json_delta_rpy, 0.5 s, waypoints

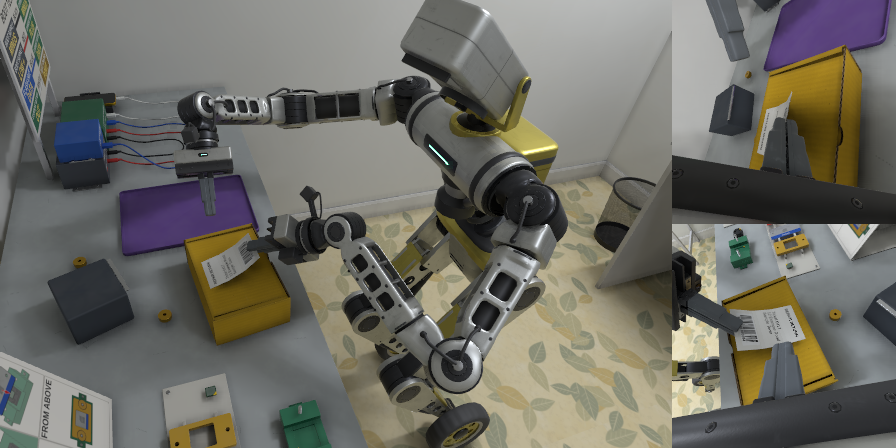R 561 -101 169, 10 73 -67, 99 -13 0, 0. L 496 -13 126, 65 -56 -51, -63 -2 -78, 0. Base. Camera 664 689 817, -33 -68 -66, -92 38 7

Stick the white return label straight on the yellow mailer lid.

{"right": {"position": {"x": 15.0, "y": 71.5, "z": -51.0}, "rotation": {"roll": -6.5, "pitch": -0.2, "yaw": 6.1}}, "left": {"position": {"x": -5.0, "y": -0.5, "z": -24.1}}, "base": {"forward": -0.2, "left": 0.0, "turn_left": 0.0}}
